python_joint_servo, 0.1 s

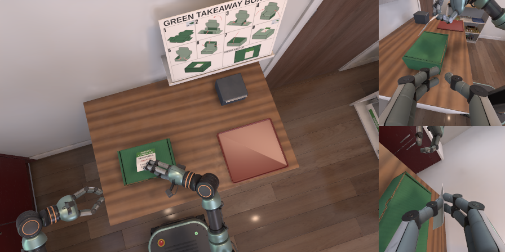R joints 11 -4 106 58 -71 -34, 575 -24 188, 50 83 -25, 44 0 90, 0, tips 0 -5 145, 12 9 146, -12 6 146. L joints 17 28 97 83 -93 27, 518 193 146, 14 -82 -56, -99 -17 1, 10, tips 0 14 146, 12 -13 147, -12 -13 147. Torso joints 753. Base. Camera 494 -163 1147, 20 -5 -98, -25 -97 0
right.servo_j([0.184, -0.071, 1.844, 1.017, -1.237, -0.587])
right.gripper.move(0.000)
right.move_thumb(0.000, -0.005, 0.145)
right.move_index(0.012, 0.009, 0.146)
right.move_middle(-0.012, 0.006, 0.146)
left.servo_j([0.297, 0.483, 1.690, 1.442, -1.616, 0.463])
left.gripper.move(0.010)
left.move_thumb(0.000, 0.014, 0.146)
left.move_index(0.012, -0.013, 0.147)
left.move_middle(-0.012, -0.013, 0.147)
torso.move(0.753)
base.move(0.000, 0.000, 0.000)

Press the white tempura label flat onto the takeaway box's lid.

right.servo_j([0.183, -0.070, 1.838, 1.020, -1.233, -0.592])
right.move_thumb(0.000, 0.007, 0.139)
right.move_index(0.012, 0.000, 0.142)
right.move_middle(-0.012, -0.005, 0.141)
left.servo_j([0.302, 0.474, 1.689, 1.431, -1.620, 0.472])
left.gripper.move(0.009)
